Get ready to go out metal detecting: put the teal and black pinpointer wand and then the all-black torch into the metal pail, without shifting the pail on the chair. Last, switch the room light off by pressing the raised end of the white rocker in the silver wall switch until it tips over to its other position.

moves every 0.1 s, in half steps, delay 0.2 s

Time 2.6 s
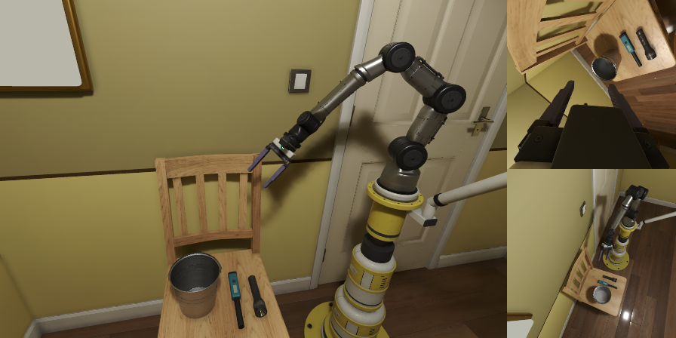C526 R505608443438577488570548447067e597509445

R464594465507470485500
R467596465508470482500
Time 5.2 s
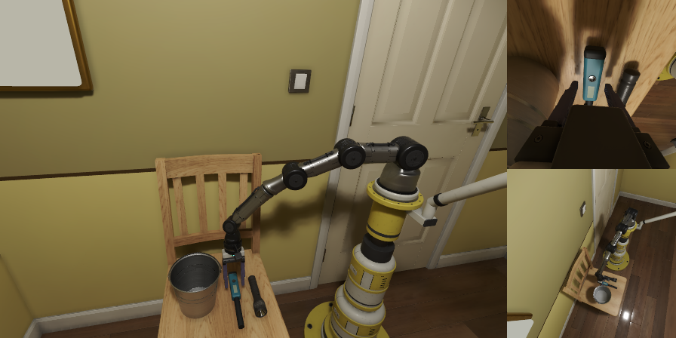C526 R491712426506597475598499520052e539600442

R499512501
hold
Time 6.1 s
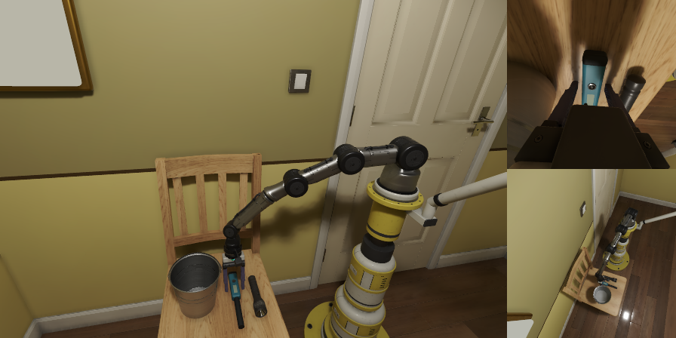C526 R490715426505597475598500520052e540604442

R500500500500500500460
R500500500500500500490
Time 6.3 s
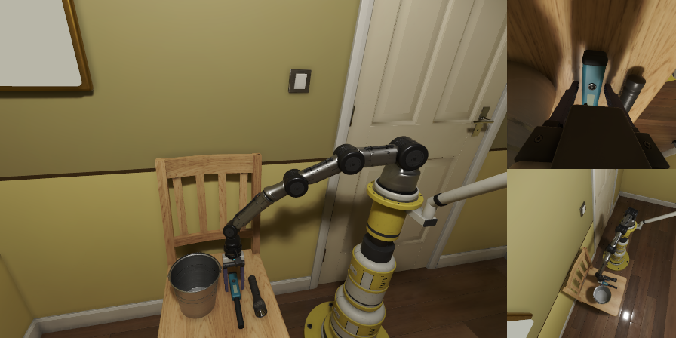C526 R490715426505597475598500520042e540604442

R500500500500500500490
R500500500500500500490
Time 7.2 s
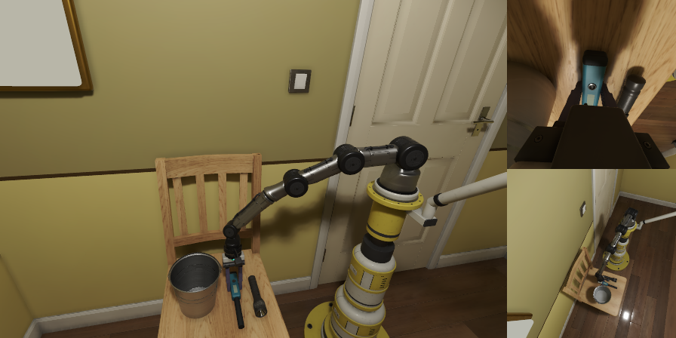C526 R491714426505597475598500520033e540603442

R508440503500498500500
R506418506501494504500
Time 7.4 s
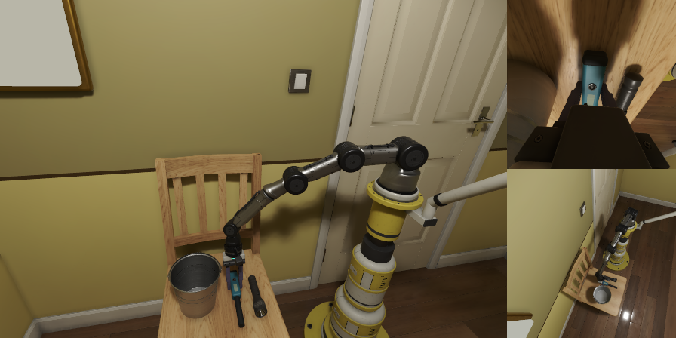C526 R491712426505597475598500520033e540601442

R504404504503488511500
R493398501507480521500
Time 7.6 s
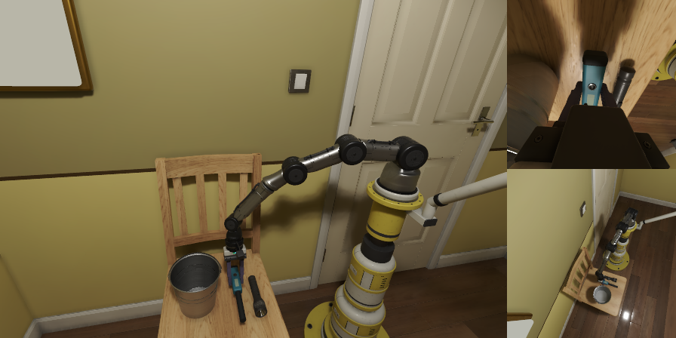C526 R492705426505597475598501521033e538593442

R484398498511472526500
R472400494513466529500
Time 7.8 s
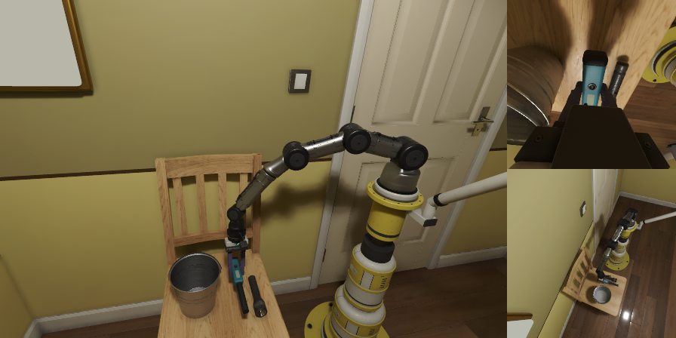C526 R492694427500597477596507527033e538579442

R462406492516464532500
R454414489519464532500
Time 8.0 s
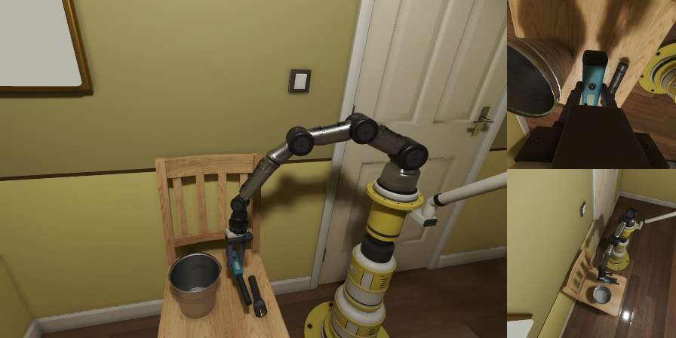C526 R488680426489598482589518542033e541561439

R448420486522464532500
R444428484523466530500
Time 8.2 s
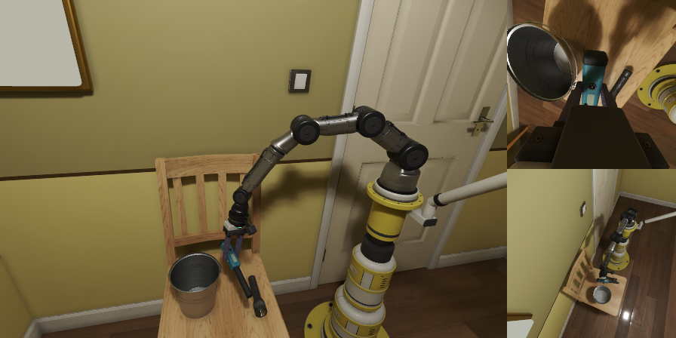C526 R485672426481597486582523552033e542556438

R440432480523466530500
R434436477525466529500
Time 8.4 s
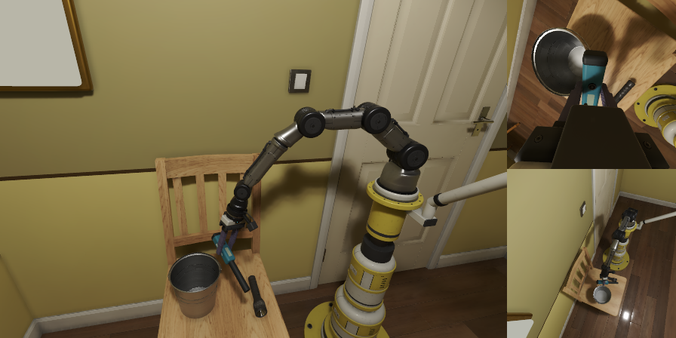C526 R479664424471595491571527565033e544550435

R430440476529466528500
R426442474530468526500
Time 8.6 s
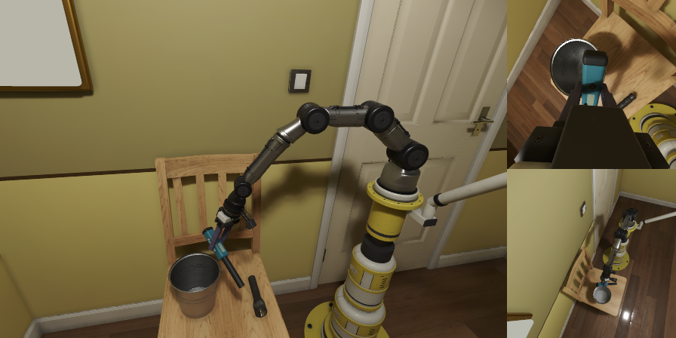C526 R470655421459591496555528579033e546545430

R421442475530470526500
R421444475529474525500
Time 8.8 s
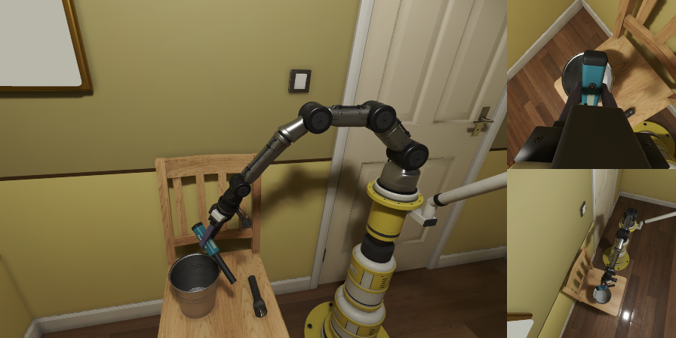C526 R464650419453588500545524586033e546545429

R428450477526478519500
R445462483518484513500
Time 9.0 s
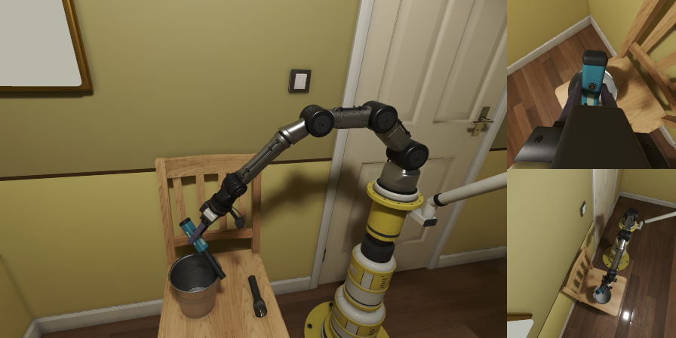C526 R453642415442582505531516594033e546548425

R465474489510492507500
R483488494504496504500
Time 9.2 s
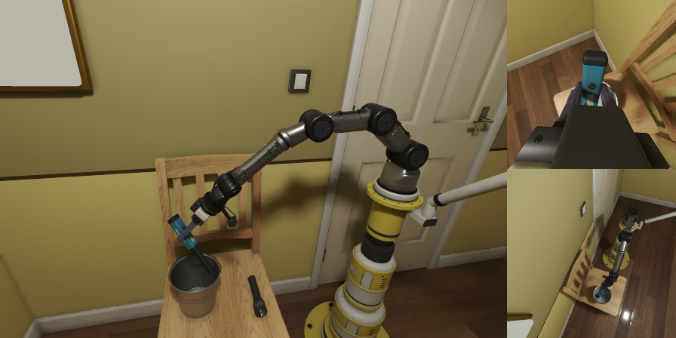C526 R448639414439579507525511596033e546549423

hold
hold
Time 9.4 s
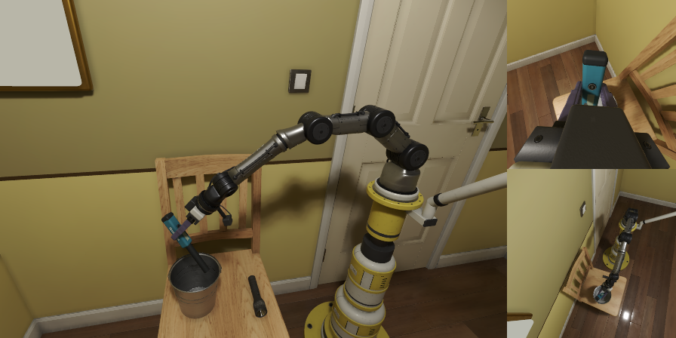C526 R445637413437577508523508597033e545550422

hold
R501510501
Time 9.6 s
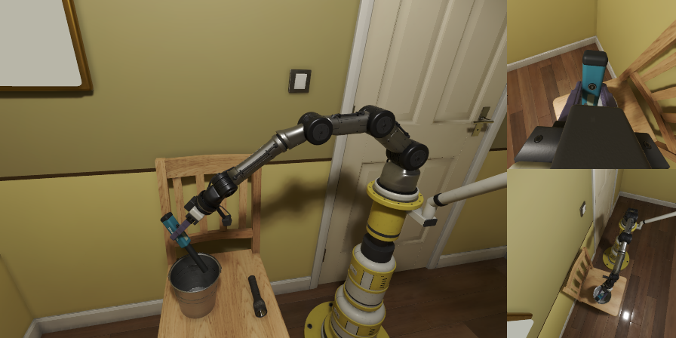C526 R445637413436577508522509597033e545550422

R501526501
R501546501
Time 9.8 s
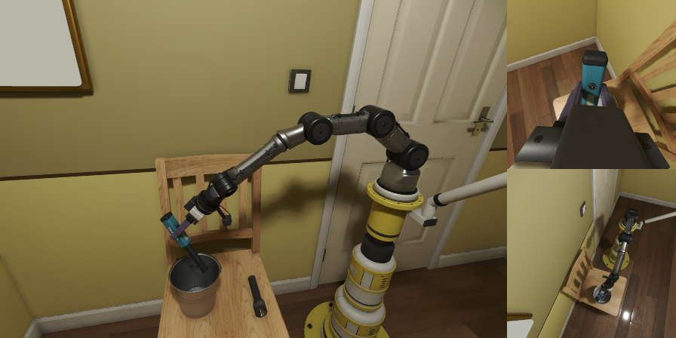C526 R445637413436577508522509597033e545550422

R500562500
R501574499
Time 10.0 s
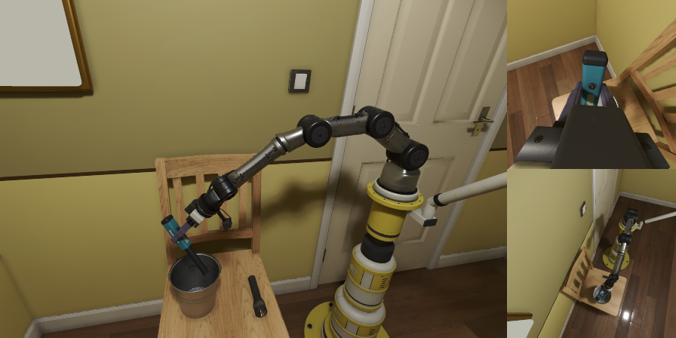C526 R445641413436577508522509597033e545552422

R501580499
R501580499
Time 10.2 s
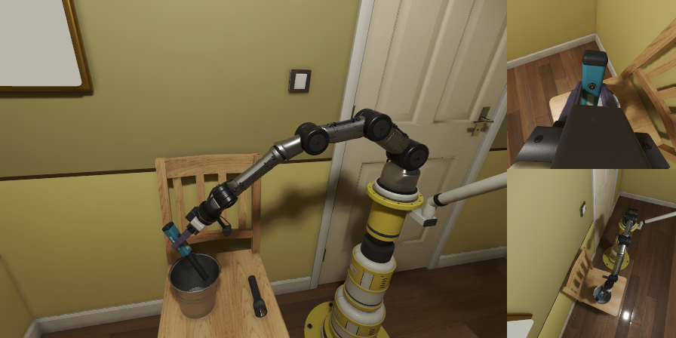C526 R445648413437577508523509597033e544558422

R503582500
R500580500
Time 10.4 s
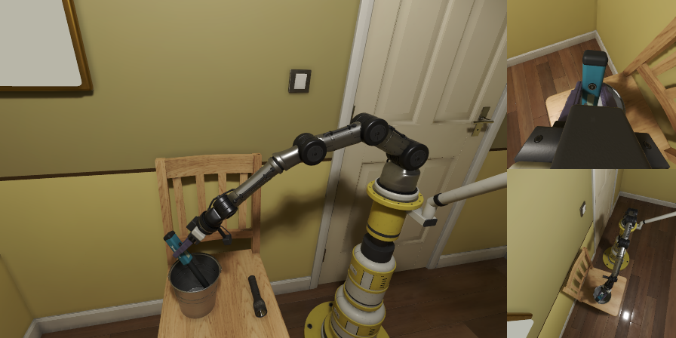C526 R445657413437577508523509597033e543566422

R500576500
R500564500
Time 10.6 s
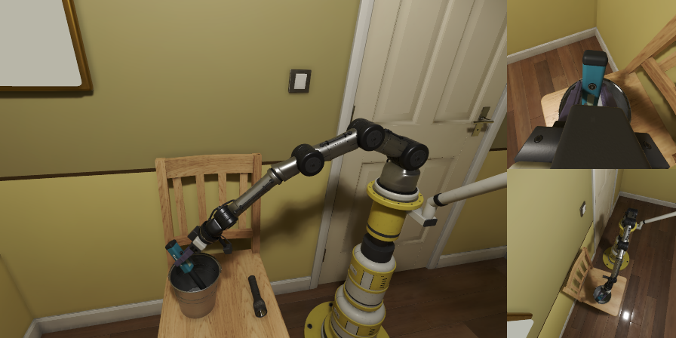C526 R445669413437577508523508597033e543578422

R500548500
R500534500
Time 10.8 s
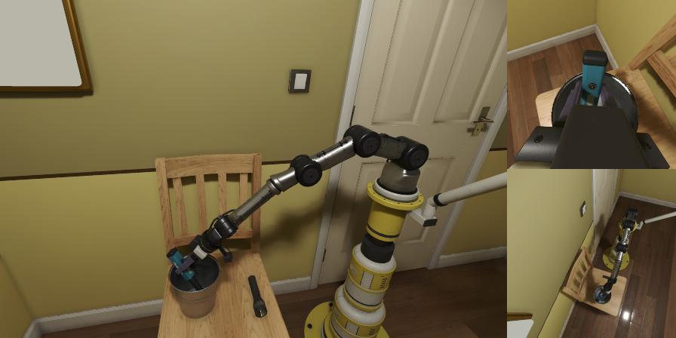C526 R445676413437577508523509597033e543586422

R500524500
R500514500
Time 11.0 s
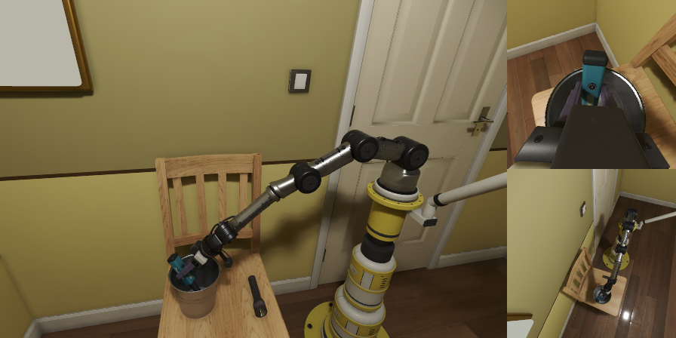C526 R445680413436577508523509597033e543588422

R500508500
hold
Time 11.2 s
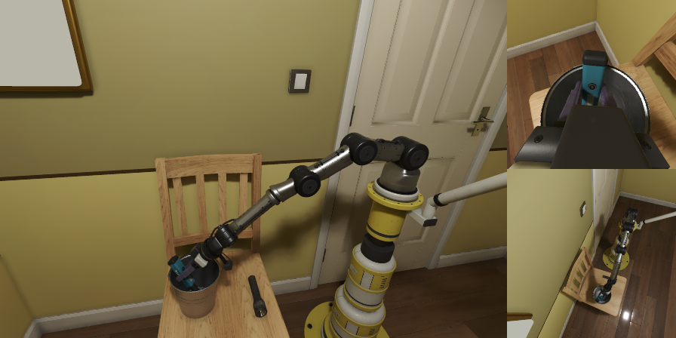C526 R445682413436577508523509597033e543592422

hold
hold
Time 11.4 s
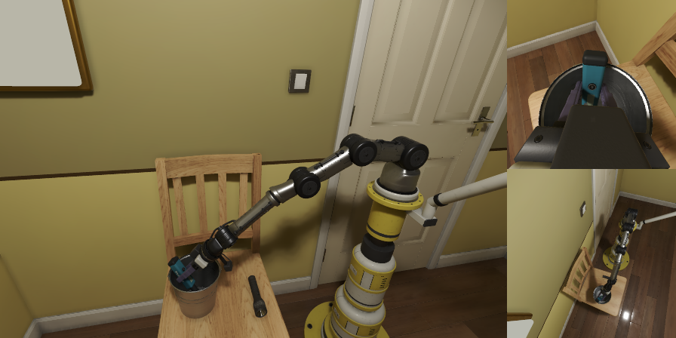C526 R445683413436577508523509597033e543592422

hold
R499500499500500500513
hold
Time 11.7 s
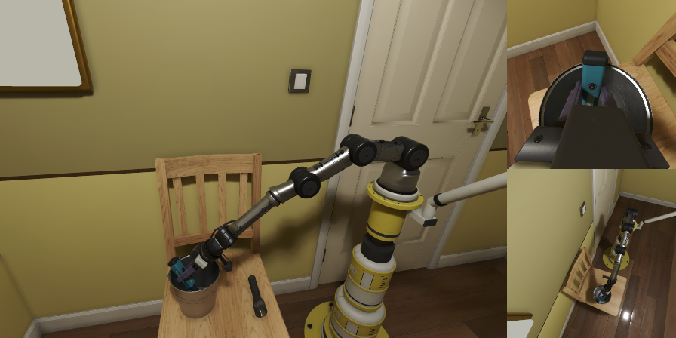C526 R445683413436577508523509597033e543593422

hold
hold
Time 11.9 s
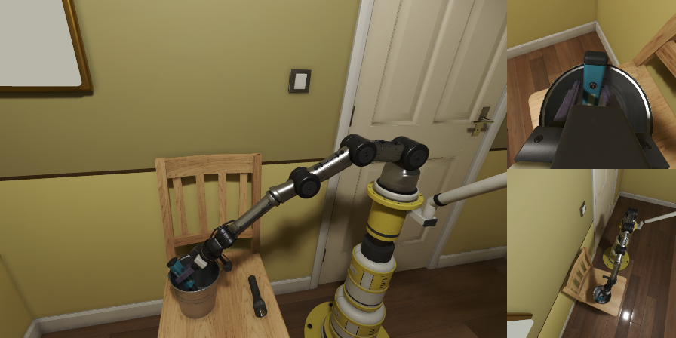C526 R445683413436577508522509597046e543593422

hold
hold
R503492500
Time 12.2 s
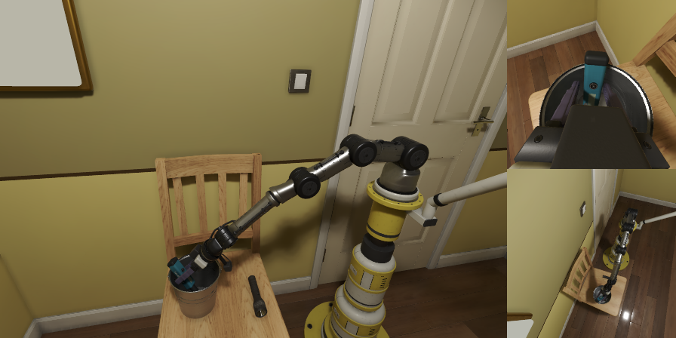C526 R445683413436577508522509597046e543593422

R506482500
R510462499
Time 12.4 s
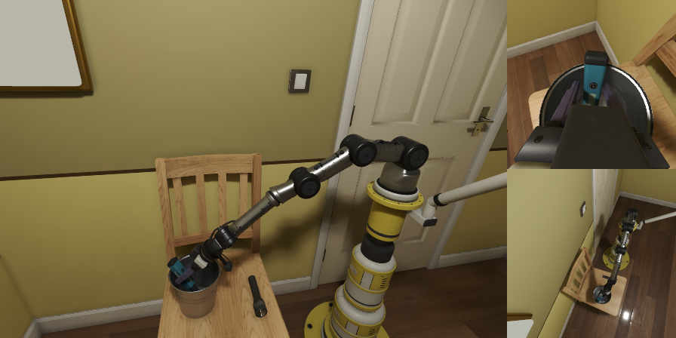C526 R445682413436577508523509597046e543592422

R517444498
R521422496496502496500
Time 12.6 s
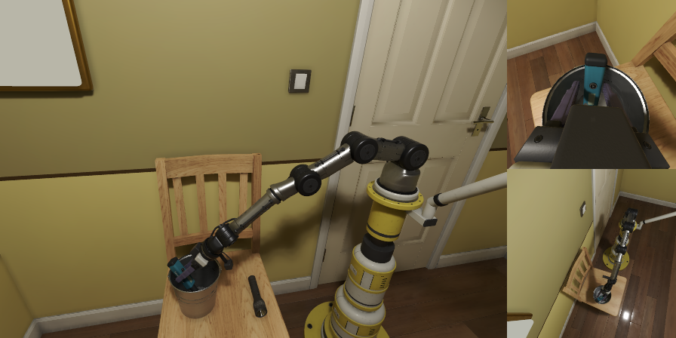C526 R446680413436577508523509597046e543590422

R530412497490506493500
R541410502480512488500
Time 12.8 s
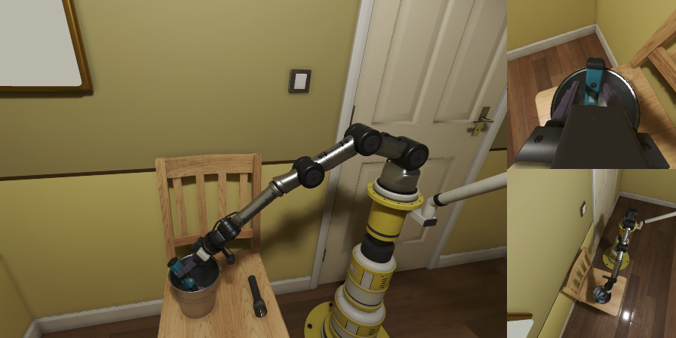C526 R449670412437577507523510597046e545578422

R554422507475514482500
R553446513476514484500
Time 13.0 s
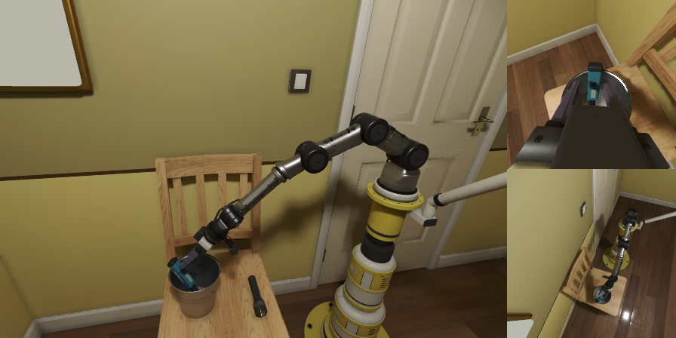C526 R451662412439579505526513596046e546572422

R553474516479512484500
R553488518479512484500
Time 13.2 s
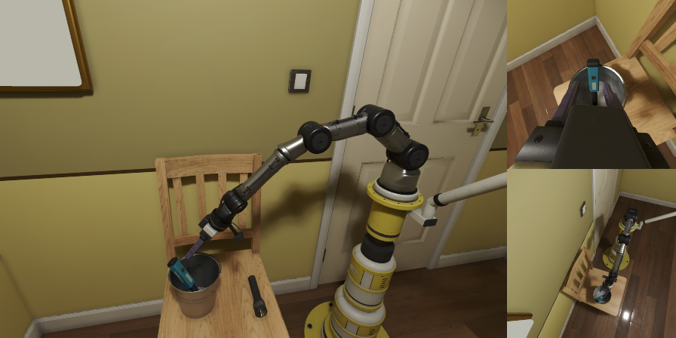C526 R457654413444583501532521592046e546557424

R549488517482512487500
R545494515485510487500
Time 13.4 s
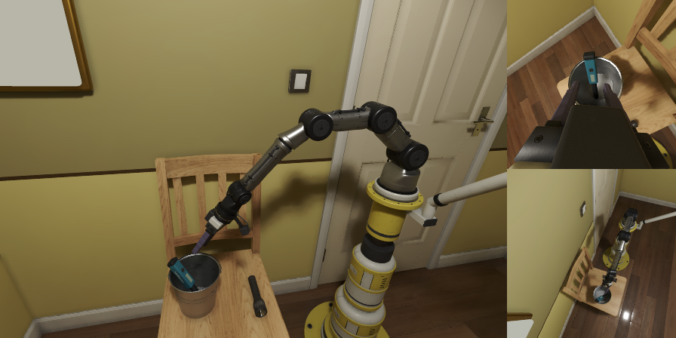C526 R465652415450586495539528588046e546545427

R539498515485510487500
R538500514486510488500
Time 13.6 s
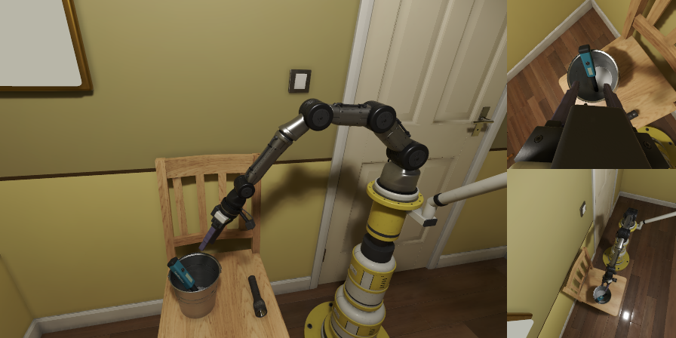C526 R470651417453588492544531585046e546541429

R536500512486508488500
R541500514485510487500
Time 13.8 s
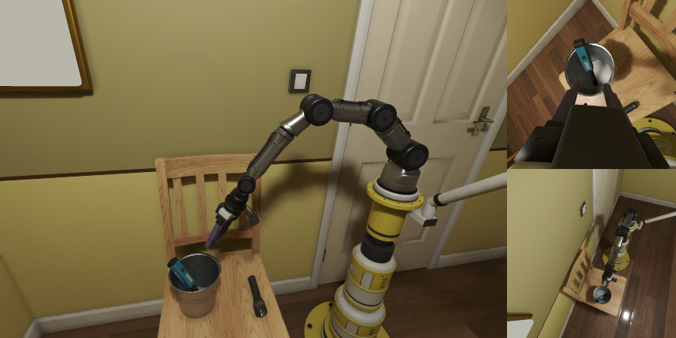C526 R473651418456589490547533582046e546540430

R562502524477518478500
R584508530470524471503
